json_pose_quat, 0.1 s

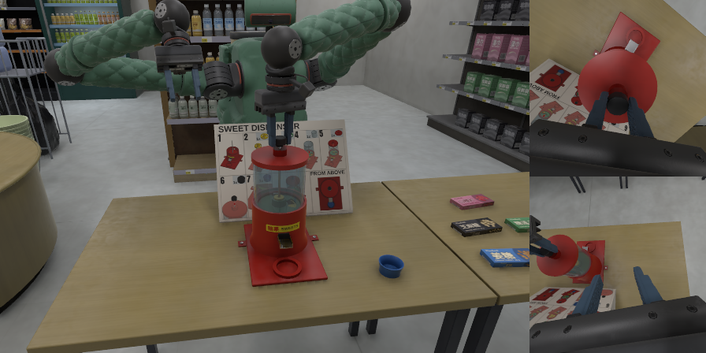R 664 -430 392, 57 1 -82, 2 -100 0, 50. L 790 -229 295, -1 0 -100, 12 -99 0, 31. Camera 1517 -506 556, -86 28 -42, 31 95 -1
{"right": {"position": [0.664, -0.430, 0.392], "rotation": [0.002, -0.954, -0.010, -0.299], "gripper": 0.050}, "left": {"position": [0.790, -0.229, 0.295], "rotation": [0.001, -0.998, -0.061, 0.003], "gripper": 0.031}}

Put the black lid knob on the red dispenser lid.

{"left": {"position": [0.791, -0.230, 0.292], "gripper": 0.022}}
